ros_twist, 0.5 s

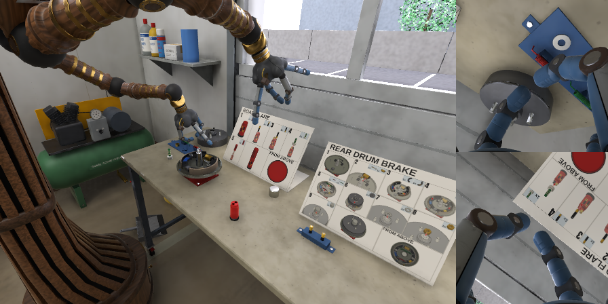R 739 -622 402, 47 -27 -84, 27 95 -16, 14, tips 0 -17 179, 146 0 157, 0 17 179, -146 0 158. L 661 -132 104, 34 -6 -94, -94 2 -34, 14, tips 0 17 163, 146 0 157, 0 -16 163, -144 0 159. Base. Camera -38 -1125 653, 61 64 -47, 72 -69 0

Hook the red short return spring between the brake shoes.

right_twist: {linear: {x: -0.001, y: 0.000, z: 0.001}, angular: {x: 0.00, y: 0.00, z: 0.00}}
right_gripper: {position: 0.014}
right_thumb: {thumb_x: 0.000, thumb_y: 0.000, thumb_z: 0.000}
right_index: {index_x: 0.000, index_y: 0.000, index_z: 0.000}
right_middle: {middle_x: 0.000, middle_y: 0.000, middle_z: 0.000}
right_ring: {ring_x: 0.000, ring_y: 0.000, ring_z: 0.000}
left_twist: {linear: {x: 0.037, y: 0.039, z: -0.108}, angular: {x: 0.35, y: 0.06, z: 0.11}}
left_gripper: {position: 0.014}
left_thumb: {thumb_x: 0.000, thumb_y: 0.000, thumb_z: 0.000}
left_index: {index_x: 0.000, index_y: 0.000, index_z: 0.000}
left_middle: {middle_x: 0.000, middle_y: 0.000, middle_z: 0.000}
left_ring: {ring_x: 0.000, ring_y: 0.000, ring_z: 0.000}
cmd_vel: {linear: {x: 0.000, y: 0.000}, angular: {z: 0.000}}
